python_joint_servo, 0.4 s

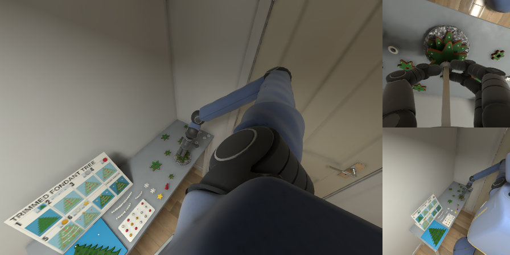R joints 41 89 -78 123 -39 -24 10, 497 -532 91, 30 7 -95, -20 98 1, 16, tips 0 -22 159, 15 17 159, -15 17 161. Torso joints 898. Base. Head -55 43. Camera 100 -78 899, 42 -60 -68, -82 -57 0
arm.servo_j([0.717, 1.554, -1.366, 2.153, -0.678, -0.418, 0.168])
arm.gripper.move(0.016)
arm.move_thumb(0.000, -0.022, 0.159)
arm.move_index(0.015, 0.017, 0.159)
arm.move_middle(-0.015, 0.017, 0.161)
torso.move(0.898)
base.move(0.000, 0.000, 0.000)
head.move(-0.966, 0.743)

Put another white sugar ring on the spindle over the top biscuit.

arm.servo_j([0.699, 1.542, -1.378, 2.135, -0.642, -0.424, 0.147])
arm.gripper.move(0.001)
arm.move_thumb(0.000, -0.012, 0.155)
arm.move_index(0.015, 0.009, 0.156)
arm.move_middle(-0.015, 0.009, 0.158)
